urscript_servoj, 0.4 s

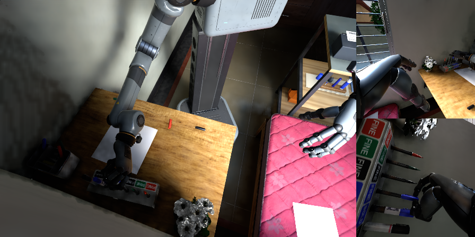R joints -18 24 23 93 -133 0 94, 515 -561 146, 47 -83 -28, 87 41 26, 2, tips 18 32 108, 25 57 109, 6 44 68, -13 41 60. L joints 60 74 -80 106 -34 21 151, 522 46 265, -21 -60 -77, -83 52 -18, 96, tips 17 13 122, 29 -106 123, 6 -107 125, -18 -107 121. Torso joints 682. Base. Camera 686 -356 754, -50 10 -86, 21 98 -1
servoj([-0.3069, 0.4103, 0.3983, 1.6208, -2.3280, 0.0006, 1.6430]) # right
rq_move(249) # right
set_thumb([0.018, 0.032, 0.108]) # right
set_index([0.025, 0.057, 0.109]) # right
set_middle([0.006, 0.044, 0.068]) # right
set_ring([-0.013, 0.041, 0.060]) # right
servoj([1.0516, 1.3002, -1.3952, 1.8477, -0.5874, 0.3619, 2.6395]) # left
rq_move(0) # left
set_thumb([0.017, 0.013, 0.122]) # left
set_index([0.029, -0.106, 0.123]) # left
set_middle([0.006, -0.107, 0.125]) # left
set_ring([-0.018, -0.107, 0.121]) # left
set_torso([0.682])
set_base([0.000, 0.000, 0.0000])

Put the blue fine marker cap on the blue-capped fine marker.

servoj([-0.2977, 0.3802, 0.4321, 1.6577, -2.3273, 0.0511, 1.6134]) # right
rq_move(235) # right
set_thumb([0.018, 0.029, 0.108]) # right
set_index([0.025, 0.062, 0.109]) # right
set_middle([0.006, 0.044, 0.069]) # right
set_ring([-0.013, 0.041, 0.061]) # right
set_base([0.000, 0.000, -0.0001])
